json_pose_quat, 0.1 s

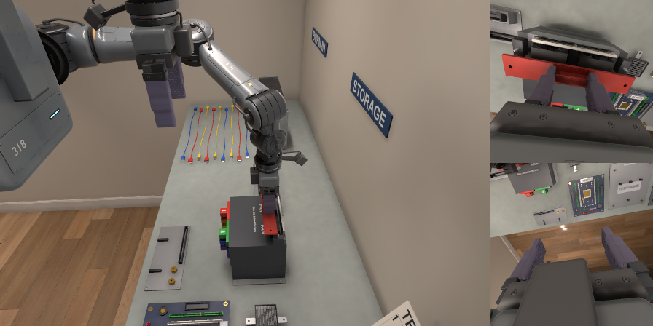R 381 -88 597, 0 0 -100, 0 -100 0, 94. L 551 90 209, 0 0 -100, 0 -100 0, 49. Base. Camera 499 -557 806, -1 82 -58, 100 -2 -4
{"right": {"position": [0.381, -0.088, 0.597], "rotation": [0.000, 1.000, 0.000, 0.000], "gripper": 0.094}, "left": {"position": [0.551, 0.090, 0.209], "rotation": [0.000, -1.000, -0.001, 0.000], "gripper": 0.049}, "base": [0.000, 0.000, 0.000]}

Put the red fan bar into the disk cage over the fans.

{"right": {"position": [0.382, -0.089, 0.597]}, "left": {"position": [0.556, 0.090, 0.209], "gripper": 0.040}}
